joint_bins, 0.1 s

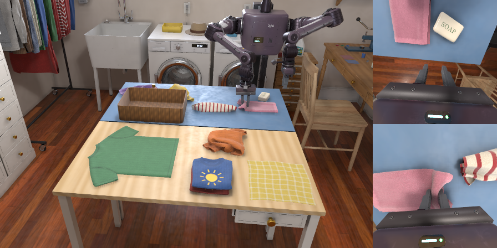R joints 97 24 -114 78 -67 12 146, 553 -121 17, 0 7 -100, 0 -100 -7, 19. L joints 118 27 -119 106 -69 19 76, 463 109 113, 1 0 -100, -100 0 -1, 34. Torso joints 664. Base. Camera 2231 -319 870, -85 -8 -51, -9 100 0

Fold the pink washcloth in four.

128 128 128 128 128 128 128 41 128 128 128 128 128 128 128 79 128 128 128 128
